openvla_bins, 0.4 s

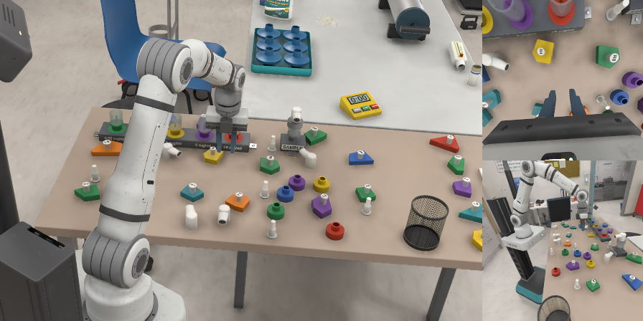R -42 -36 1782, -5 81 59, 100 8 -3, 26. Base. Camera 1109, 5 -81 -58

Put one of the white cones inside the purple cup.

190 163 96 128 128 128 60 128 128 128
